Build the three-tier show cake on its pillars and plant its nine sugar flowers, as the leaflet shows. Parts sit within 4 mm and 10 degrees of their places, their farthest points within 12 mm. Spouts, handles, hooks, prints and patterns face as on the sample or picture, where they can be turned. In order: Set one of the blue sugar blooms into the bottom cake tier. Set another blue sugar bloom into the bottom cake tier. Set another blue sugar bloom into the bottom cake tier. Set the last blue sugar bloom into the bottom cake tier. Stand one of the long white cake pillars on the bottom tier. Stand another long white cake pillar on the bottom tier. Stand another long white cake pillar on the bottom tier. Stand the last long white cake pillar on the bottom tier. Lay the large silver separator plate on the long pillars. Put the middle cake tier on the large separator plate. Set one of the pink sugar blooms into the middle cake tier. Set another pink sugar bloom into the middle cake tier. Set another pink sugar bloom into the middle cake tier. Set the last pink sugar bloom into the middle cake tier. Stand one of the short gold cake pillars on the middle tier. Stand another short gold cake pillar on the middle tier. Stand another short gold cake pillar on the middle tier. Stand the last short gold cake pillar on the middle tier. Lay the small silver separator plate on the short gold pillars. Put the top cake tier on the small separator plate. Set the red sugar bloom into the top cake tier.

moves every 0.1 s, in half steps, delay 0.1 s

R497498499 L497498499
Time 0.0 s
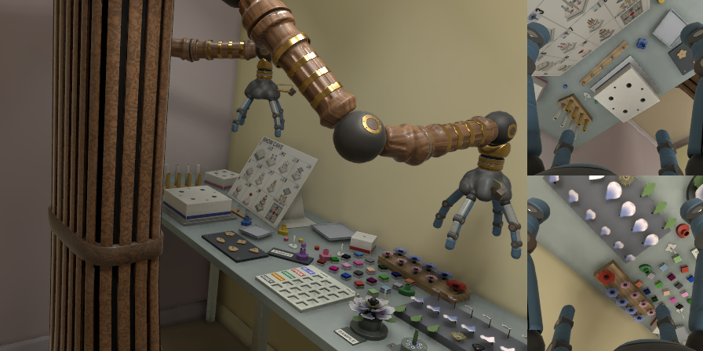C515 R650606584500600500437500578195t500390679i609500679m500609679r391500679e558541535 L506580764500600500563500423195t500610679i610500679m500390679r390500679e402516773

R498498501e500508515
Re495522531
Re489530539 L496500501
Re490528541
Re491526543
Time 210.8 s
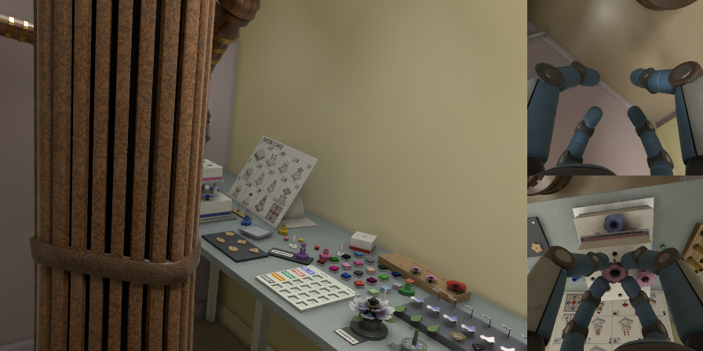C515 R445606749500600500528500596030t500476678i524500679m501525679r475500679e452538645 L352589690500600500557500418060t500540679i540500679m500460679r461500679e277491623

R501520496
R503518497
R501514497m499495497
R501506497
hold
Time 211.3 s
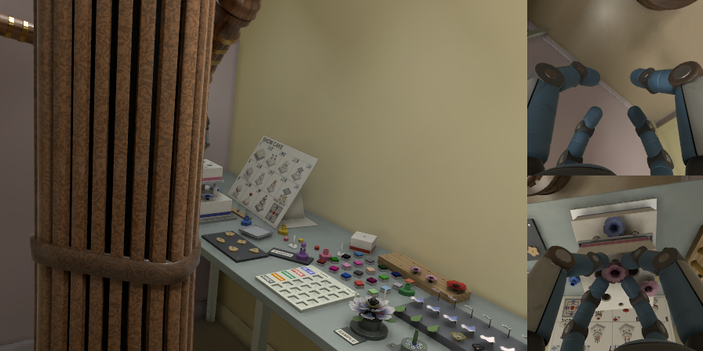C515 R445611749500600500528500596030t500475678i524500679m500525678r475500679e453539645 L352589690500600500557500418060t500540679i540500679m500460679r461500679e277491623

hold
Rt500503499i496499498m500496499r504500498
Rt500501500i499500500m500499500r501500500
Rt500499500i501500500m500501500r499500500
Rt500499500i502500500m500501500r499500500
Rt500498500m500502500r498500500
hold
R501496497i501500500
R501488497i502500500m500500499
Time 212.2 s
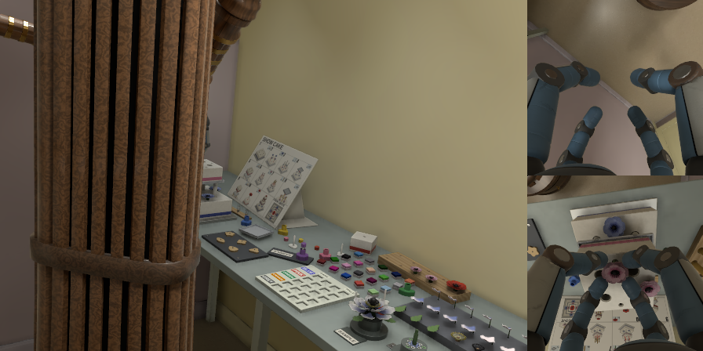C515 R445611749500600500528500596034t500473679i526500679m500527678r472499679e453539645 L352589690500600500557500418060t500540679i540500679m500460679r461500679e277491623

R501480497t500503500i497500500m500498500r503501500
R503476497t500505500i495500500m500496501r505501500
R503476497t500505500m500497501r505500500
Rt500505500i494500500m500496500r506500500
Rt500505500i494500500m500494500r506500500
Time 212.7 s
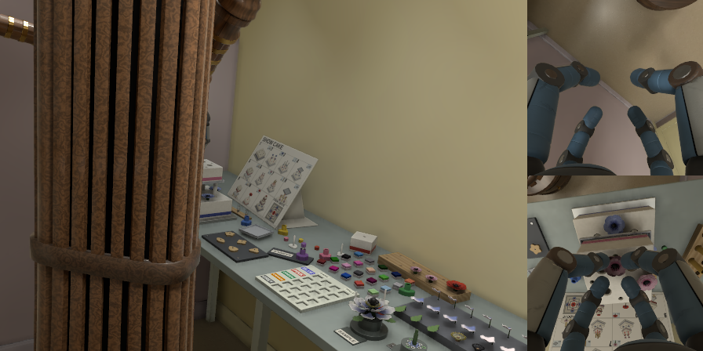C515 R445606749500600500528500596028t500477679i523500679m500525679r476500679e453539644 L352589690500600500557500418060t500540679i540500679m500460679r461500679e277491623

Rt500505500i494500500r506500500
Rt500506500i494500500m500495500r506500500
Rt500506500i494500500m500494500r506500500
R501500497t500506500i494500500m500494500r506500500
Rt500506499i493500499m500494499r507500499
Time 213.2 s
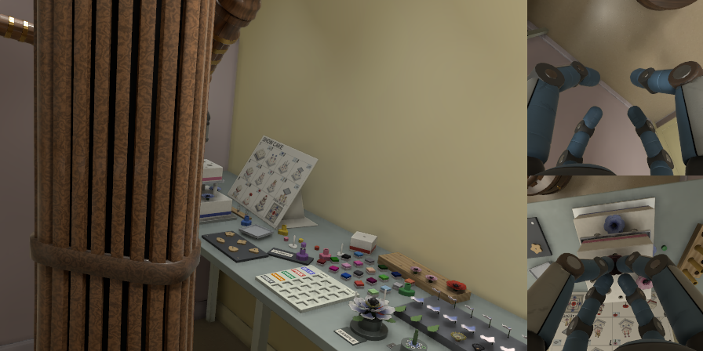C515 R445606749500600500528500596013t500485679i515500680m500518679r484500680e453538645 L352589690500600500557500418060t500540679i540500679m500460679r461500679e277491623

R503500497t500506499i493500499m500494499r507500499
R503506497t500506499i493500499m500494499r507500499
R503512497m500494500
R501516497t500505499m500493499
R501520497t500505497i493499496m500495497r507499496
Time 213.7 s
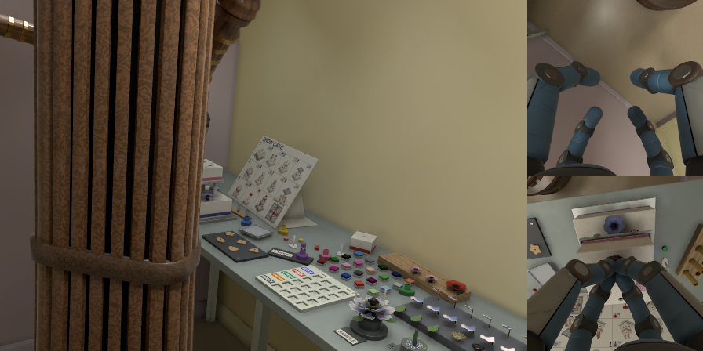C515 R445608749500600500528500596004t500489681i511501681m500513681r488501681e453538645 L352589690500600500557500418060t500540679i540500679m500460679r461500679e277491623

R501520497t500507496i490499495m500492495r510499495
R501518497
R503520495i491500496m500492496
R503524495r509500495
R503526495i492501496r509500496
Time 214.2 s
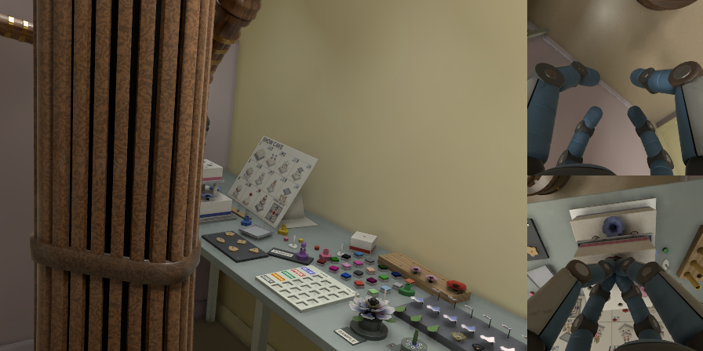C515 R445611749500600500528500596003t500490680i510500681m500512680r490500681e454538645 L352589689500600500557500418060t500540679i540500679m500460679r461500679e277491624

Ri493501496r508500496
R505526496t500515491i480500487m500479487r521500487
Rt500525483i467500475m500467476r534500475
R504520494t500529479i460500468m500461469r540500468
R506496494t500529480i461500469r539500469
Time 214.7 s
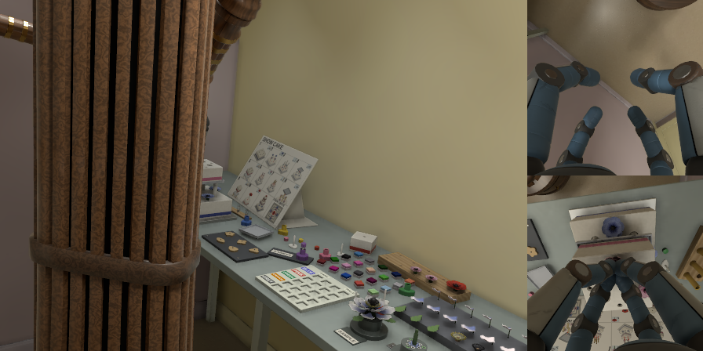C515 R444611750500600500528500596001t500491680i509501680m500511680r491501680e454538646 L352589690500600500557500418060t500540679i540500679m500460679r461500679e277491624

R510470493t500528481i461499470m500462471r539499470
R528460483t500516488i474499480m500475481r526499480e495508485
R552470466t500494497i501499494m500501495r499499494e507518475
R576490455t500478501i524499502m500518499r479499501
R591504450500502500500t500481501i523499502m500520501r477500502
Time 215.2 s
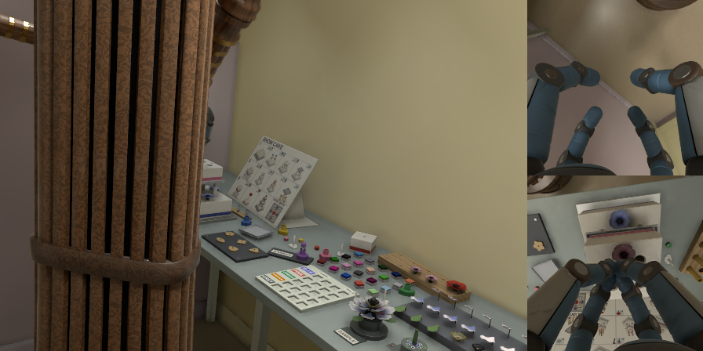C515 R451606746500600500528500596002t500490679i509501679m500512678r490500678e455542641 L352589690500600500557500418060t500540679i540500679m500460679r461500679e277491624

R595514449t500483501i519500502r481500502
R595518450
R594520451
R593520449498502501500t500499500e540528466
R593520449i501500500e540526466
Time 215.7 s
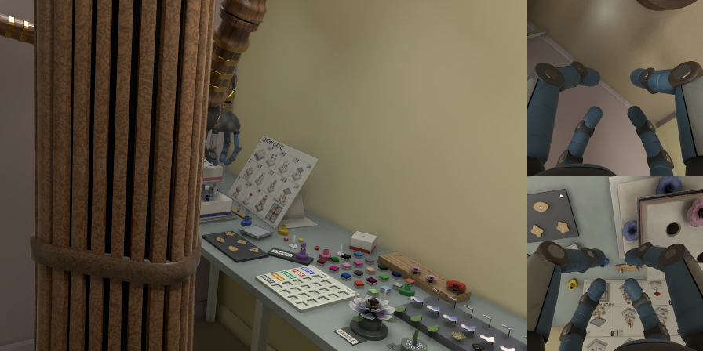C515 R476609733500600501529499596043t500468678i531500679m500531679r469500679e468553629 L352589690500600500557500418060t500540679i540500679m500460679r461500679e277491624

R593522449499502498500e543524465
R593522449499502498500
R591520450
R593522449500502500500
R593522449
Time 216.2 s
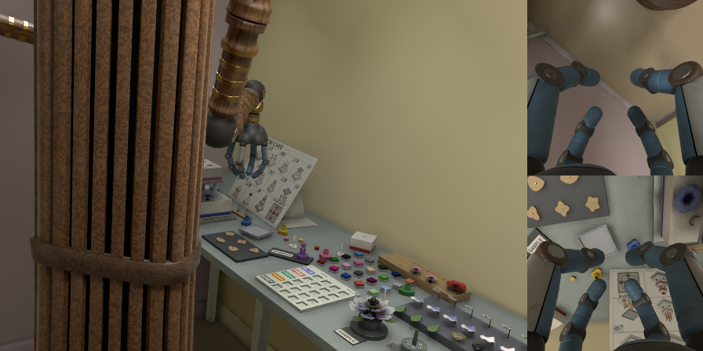C515 R501615720500600500531500595044t500468679i532500679m500532679r469500678e481560618 L352589690500600500557500418060t500540679i540500679m500460679r461500679e277491623

R593522449500502500500
R591522450
R591520450500502500500
R593520449
R593522449500502500500
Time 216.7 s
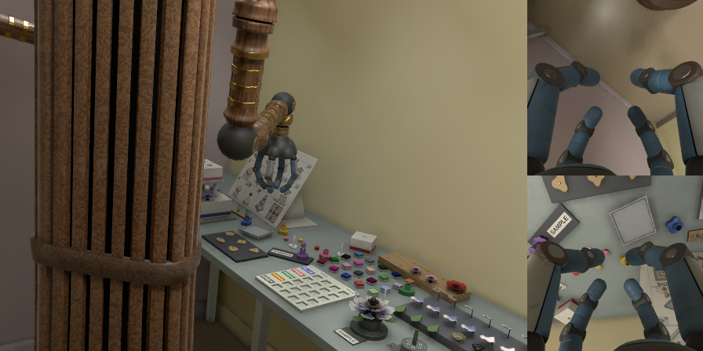C515 R527621706500600501532499595044t500468679i532500679m500532679r469500678e495564607 L352589690500600500557500418060t500540679i540500679m500460679r461500679e277491623

R593522449
R592522452500502500500
R591522450
R591520450500502500500
R591520450e496498514
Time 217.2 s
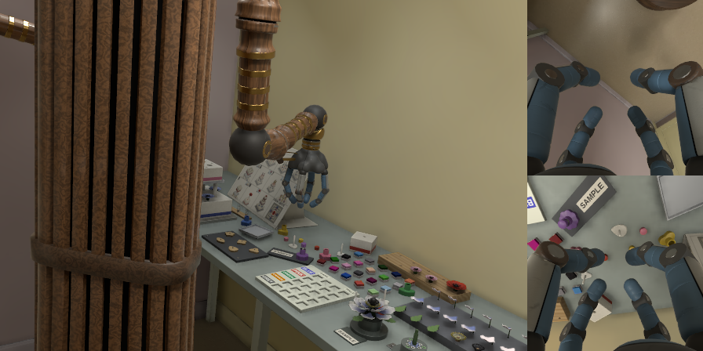C515 R552627693500600500534500594044t500468679i532500679m500532679r469500678e502565601 L352589690500600500557500418060t500540679i540500679m500460679r461500679e277490623

R592520452499502498500
R592522452499502498500
R593522449
R593520449499502498500
R593520449
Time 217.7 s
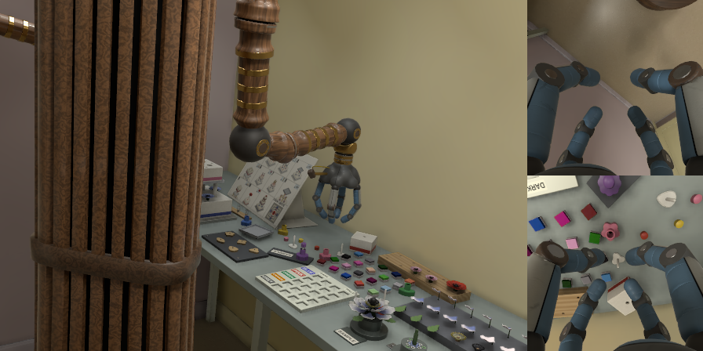C515 R577633679499600500535500594044t500468679i532500679m500532679r469500679e502564609 L352589690500600500557500418060t500540679i540500679m500460679r461500679e277490623

R592520452
R592520452499502498500
R590520454
R588520453501502496500e543480549
R590520452
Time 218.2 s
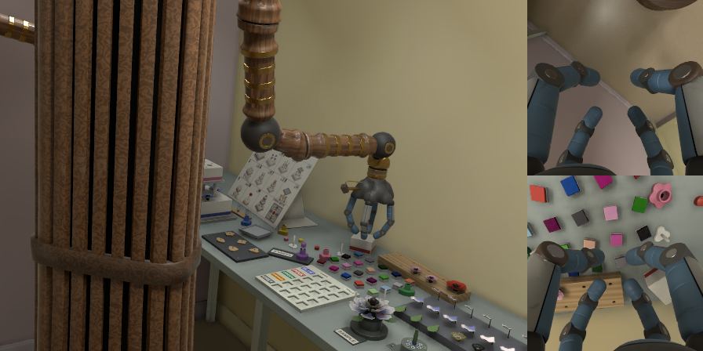C515 R602639666498600500536501593044t500468679i532500679m500532679r469500679e509560624 L352589690500600500557500418060t500540679i540500679m500460679r461500679e276490623

R590518454499502496500
R590518452
R588518453
R587518455499502498500
R572514462
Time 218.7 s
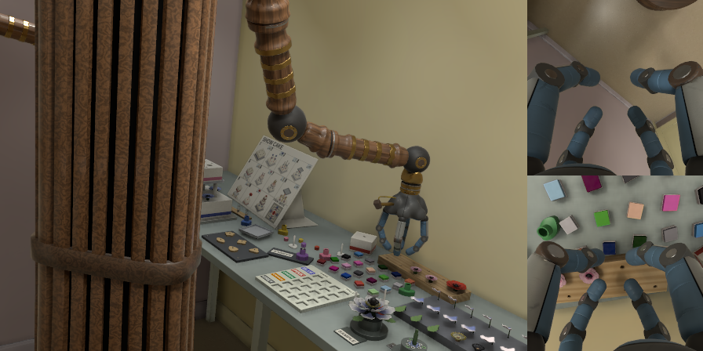C515 R626645653499600500537500593044t500468679i532500679m500532679r469500679e528553634 L352589690500600500557500418060t500540679i540500679m500460679r461500679e276490623

R548508474
R525504488
R509500495
hold
hold
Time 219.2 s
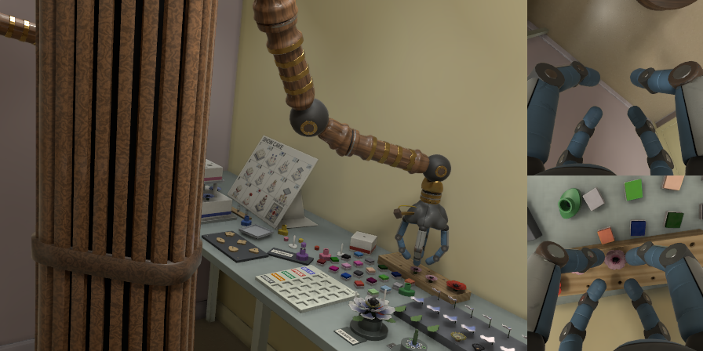C515 R638648647499600500538500592044t500468679i532500679m500532679r469500679e540548634 L352589690500600500557500418060t500540679i540500679m500460679r461500679e277490623

hold
hold
hold
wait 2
R497498499
R498502501
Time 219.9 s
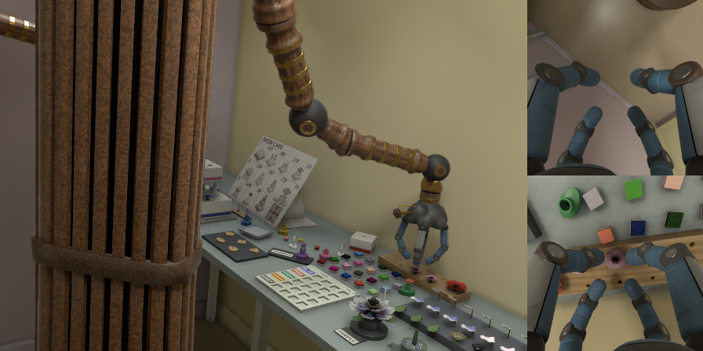C515 R638648648500600500538500592044t500468679i532500679m500532679r469500679e539548634 L352589690500600500557500418060t500540679i540500679m500460679r461500679e277490623

R500516500
R501530497
R499536498
R499536498t500502500i497500500m500496499r502500500e513494502
R499522498t500505500i495500500m500494499r504500500e508496504
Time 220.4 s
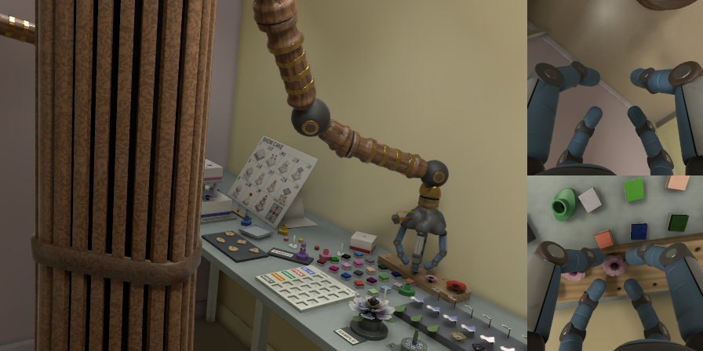C515 R638654648499600500538500592044t500468679i532500679m500532679r469500679e542548634 L352589690500600500557500418060t500540679i540500679m500460679r461500679e276490623

R499508498i495500500m500494500e503498501
Rt500505500i495500500m500495500r504500500
Rt500505500i495500500m500495500r504500500
Ri495500500m500495500r504500500
Rt500499500i494500500m500499500r505500500
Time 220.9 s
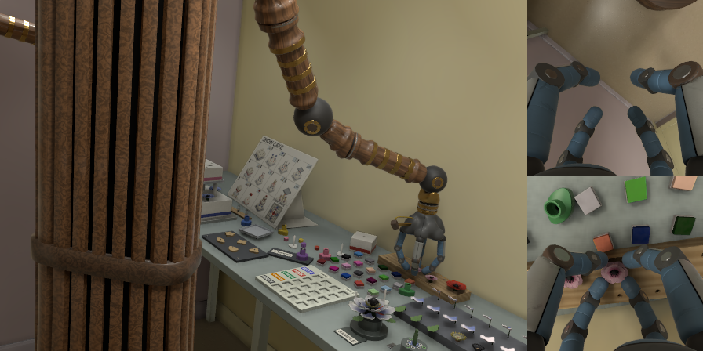C515 R638657648500600500538500592031t500474679i526500679m500525679r473500679e543547634 L352589690500600500557500418060t500540679i540500679m500460679r461500679e276490623

R501496497t500502499i497500498m500496498r502500499
R499482498t500505497i494500496m500492496r506500497
R500466500m500493496
R499454498t500505498
R496448499
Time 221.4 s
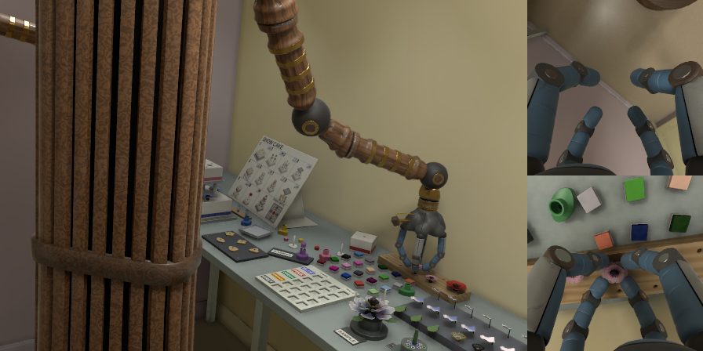C515 R638653648500600500538500592029t500475679i524500679m500524679r474500679e541548635 L352589690500600500557500418060t500540679i540500679m500460679r461500679e276491623

R479452513i495500498
R459456528
R436462542500498500500
R420468551e423522495
R413474555e426520492
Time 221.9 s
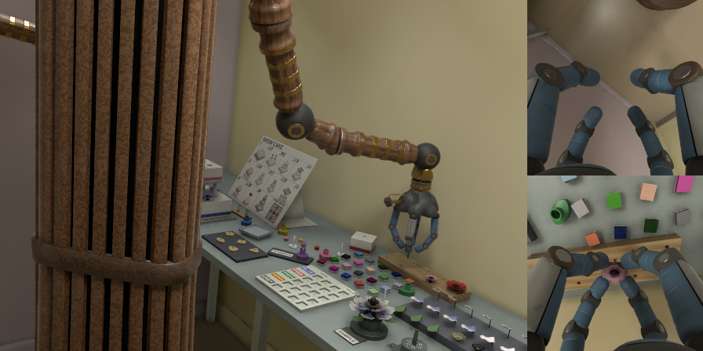C515 R629640654501600500538500593029t500475679i524500679m500524679r475500679e528552635 L352589690500600500557500418060t500540679i540500679m500460679r461500679e276491623

R411478556501498502500e432520484
R411480556e439518480
R413480555501498502500
R413482557
R413484557501498504500
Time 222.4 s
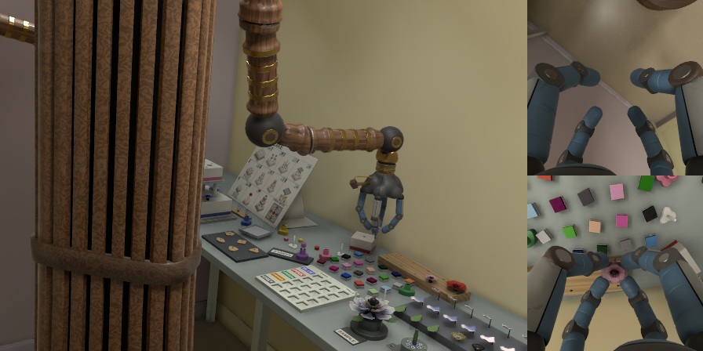C515 R605633670502600500536499593029t500475679i524500679m500524679r475500679e509558628 L352589690500600500557500418060t500540679i540500679m500460679r461500679e276490623

R411484556499496504500e463508484
R411484556e465506488
R413484555501498502500e469504489
R413482557501498502500
R411482558
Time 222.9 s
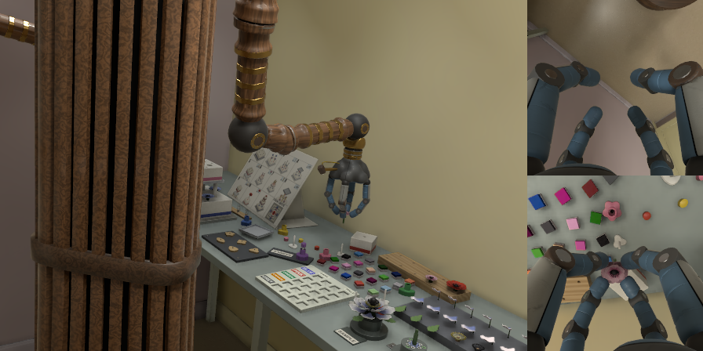C515 R581628686501600500534500594029t500475679i524500679m500524679r475500679e499561621 L352589690500600500557500418060t500540679i540500679m500460679r461500679e276491623

R413482555501498502500
R415482555501496502500
R415482555e468492519
R415482557501498502500e464488526
R413482557501496502500e464488526
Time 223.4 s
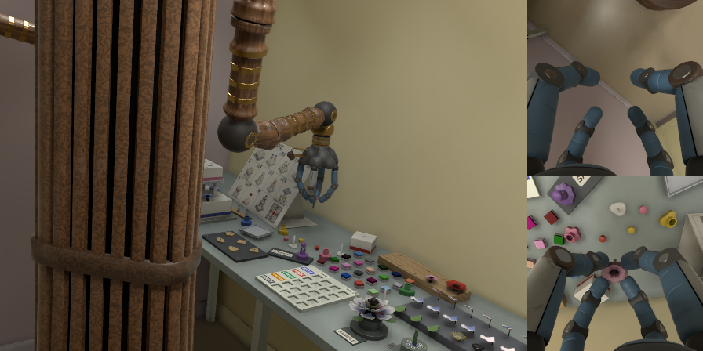C515 R557623702501600500532500595029t500475679i524500679m500524679r475500679e491561621 L352589690500600500557500418060t500540679i540500679m500460679r461500679e276491623

R415480555
R415480555501498502500
R415480555501498502500
R415480555501498502500
R415480555501496502500e456474539
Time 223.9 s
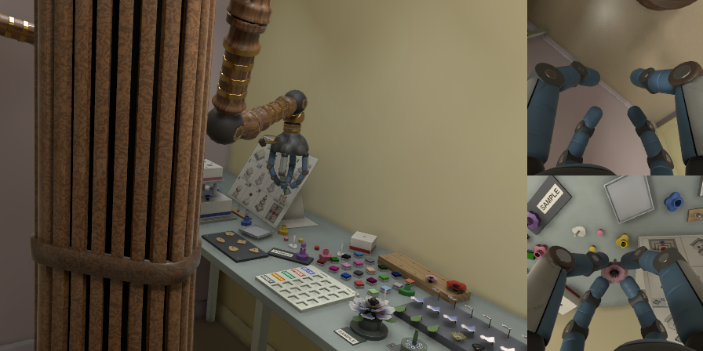C515 R532618718500600500530500595029t500475679i524500679m500524679r475500679e482557627 L352589690500600500557500418060t500540679i540500679m500460679r461500679e276491623

R415480557i495499498m500495498r506500497
R415480557500498500500
R415480555
R415480555500498500500
R417480554
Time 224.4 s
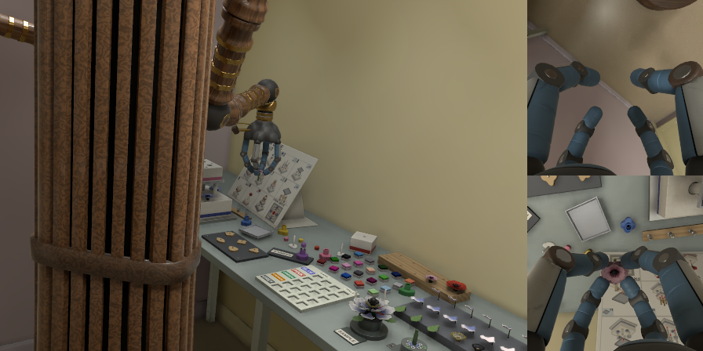C515 R508613735500600500528500596029t500475679i524500679m500524679r475500679e471550637 L352589690500600500557500418060t500540679i540500679m500460679r461500679e277490623

R417480554503498501500e461462542
R415480555503498501500e459458543
R413478555
R415478555502498499500
R418480552
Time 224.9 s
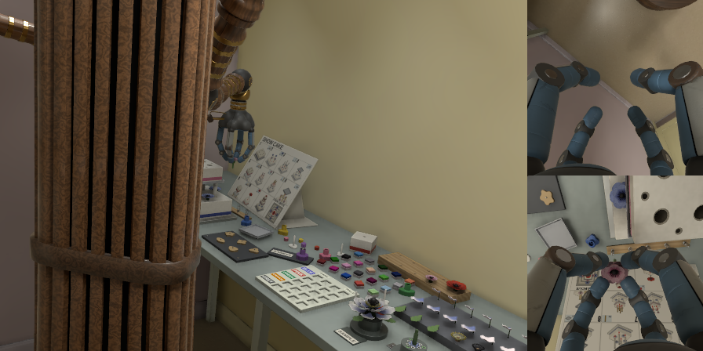C515 R483608751500600500526500596029t500475679i524500679m500524679r475500679e461540649 L352589690500600500557500418060t500540679i540500679m500460679r461500679e277491623

R425480549501498502500
R445484537501498502500
R465490522
R483494507
hold
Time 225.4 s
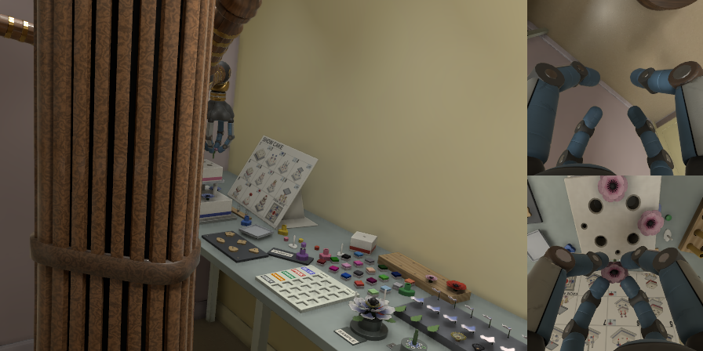C515 R465604763500600499525501597029t500475679i524500679m500524679r475500679e457529659 L352589690500600500557500418060t500540679i540500679m500460679r461500679e277491623

hold
hold
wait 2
R503498497
hold
hold
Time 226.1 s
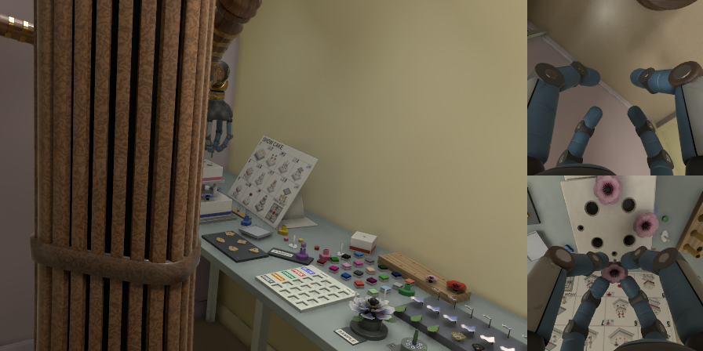C515 R465604763500600500525500597029t500475679i524500679m500524679r475500679e456529659 L352589690500600500557500418060t500540679i540500679m500460679r461500679e277491623

hold
R503510495
R503520495
R503524497
R502522499
R501518497
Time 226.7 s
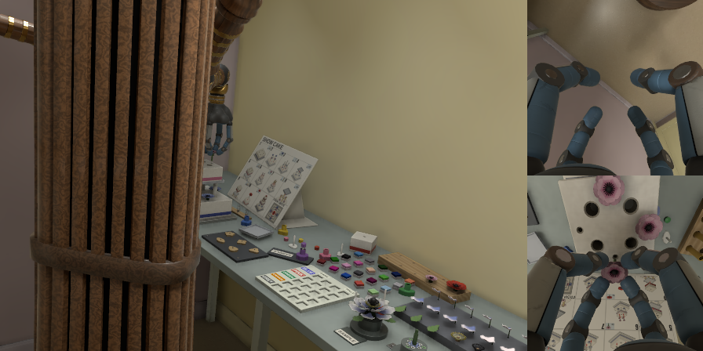C515 R465608763500600500525500597029t500475679i524500679m500524679r475500679e457530659 L352589690500600500557500418060t500540679i540500679m500460679r461500679e277491623

R501512497
R503506495
R503502495
hold
hold
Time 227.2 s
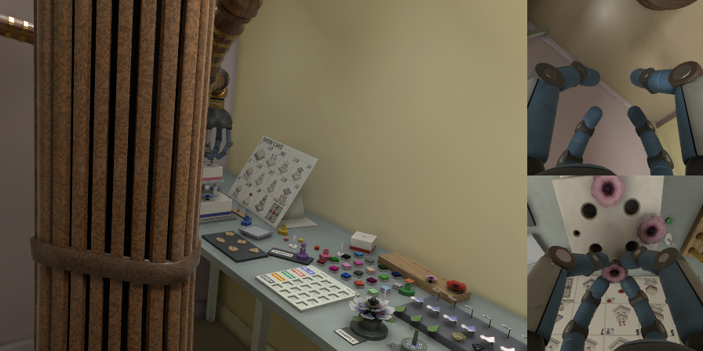C515 R465611763500600500525500597029t500475679i524500679m500524679r475500678e458530659 L352589690500600500557500418060t500540679i540500679m500460679r461500679e277491623

Rt500502499i497500499m500497499r503500499
Rt500499500i499500500m500499500r501500500
Ri501500500m500501500r499500500
Rt500498500i502500500m500502500r498500500
Ri502500500m500502500
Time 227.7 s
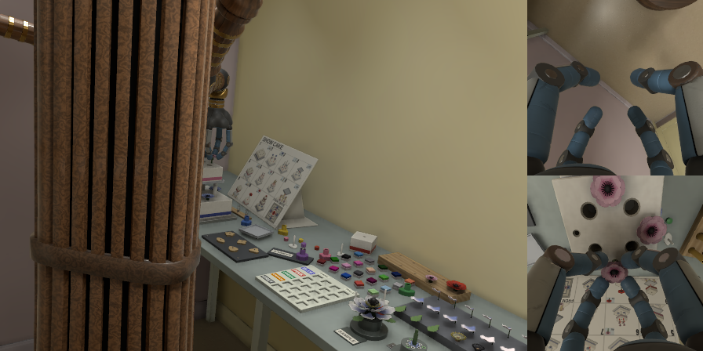C515 R465611763500600500525500597032t500474679i525500679m500525679r474500679e458530659 L352589690500600500557500418060t500540679i540500679m500460679r461500679e277491623

Rr498500500
Rm500501500r499500500
Ri501500500m500502500
R501492497
R501482497m500501500e492490507
R501476497t500505500i494500500m500494500r505500500e489488506
R501474497i494500500m500494500
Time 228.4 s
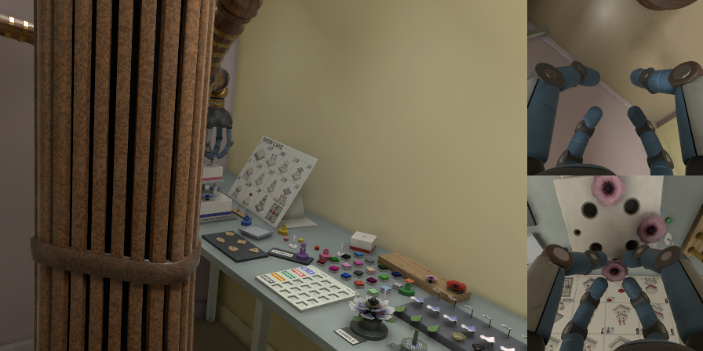C515 R465610763500600500525500597036t500473679i527500679m500528679r472500679e457530659 L352589690500600500557500418060t500540679i540500679m500460679r461500679e277491623

R503480497t500505500m500494500r505500500
Rt500505500i494500500m500494500r505500500
Rt500505500i494500500m500494500r505500500
R501500497t500505500i494500500m500494500r505500500
R501500497t500505500i493500499m500493499r506500500
